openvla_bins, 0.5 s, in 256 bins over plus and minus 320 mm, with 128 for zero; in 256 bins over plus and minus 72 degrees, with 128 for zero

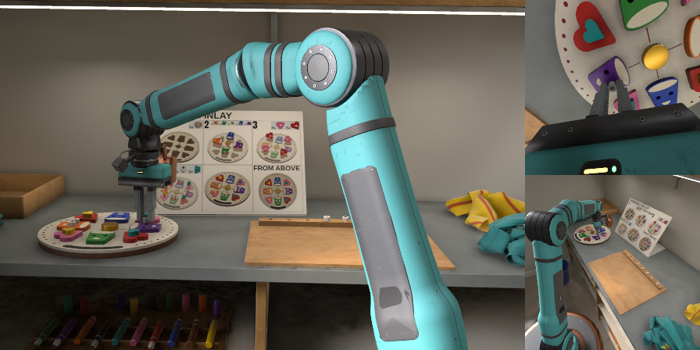R -268 94 1355, -1 98 19, -97 -6 23, 15. Camera 404, 2 -98 -19

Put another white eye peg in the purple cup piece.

128 131 129 128 128 128 54
